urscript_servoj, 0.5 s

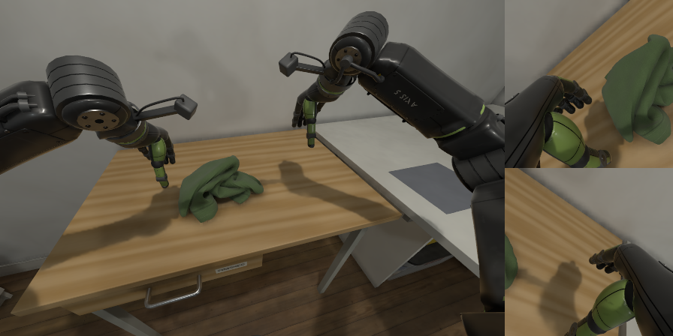R joints 103 42 -67 98 -107 98 -129, 523 -191 1000, 0 0 -100, 100 0 0, 96, tips 15 -12 123, 21 106 124, 4 106 125, -13 107 122, -28 104 102. L joints 104 44 -73 118 74 -102 76, 451 155 957, 0 0 -100, -99 -12 -1, 71, tips 15 -4 125, 21 -89 125, 4 -91 125, -12 -89 122, -27 -91 108. Torso joints 229. Base. Head -6 38. Camera 108 -9 1211, 79 -8 -61, -11 -99 0
servoj([1.7910, 0.7372, -1.1718, 1.7070, -1.8663, 1.7110, -2.2551]) # right
rq_move(0) # right
set_thumb([0.015, -0.012, 0.123]) # right
set_index([0.021, 0.106, 0.124]) # right
set_middle([0.004, 0.106, 0.125]) # right
set_ring([-0.013, 0.107, 0.122]) # right
set_little([-0.028, 0.104, 0.102]) # right
servoj([1.8190, 0.7616, -1.2705, 2.0542, 1.2981, -1.7843, 1.3191]) # left
rq_move(66) # left
set_thumb([0.015, -0.004, 0.125]) # left
set_index([0.021, -0.089, 0.125]) # left
set_middle([0.004, -0.091, 0.125]) # left
set_ring([-0.012, -0.089, 0.122]) # left
set_little([-0.027, -0.091, 0.108]) # left
set_torso([0.229])
set_base([0.000, 0.000, 0.0000])
set_head([-0.1073, 0.6554])

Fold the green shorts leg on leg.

servoj([1.7902, 0.7375, -1.1719, 1.7077, -1.8668, 1.7101, -2.2548]) # right
servoj([1.8094, 0.6654, -1.4106, 2.1389, 1.2379, -1.7652, 1.5682]) # left
rq_move(105) # left
set_thumb([0.015, -0.009, 0.125]) # left
set_index([0.021, -0.079, 0.125]) # left
set_middle([0.004, -0.081, 0.125]) # left
set_ring([-0.012, -0.081, 0.122]) # left
set_little([-0.028, -0.083, 0.109]) # left
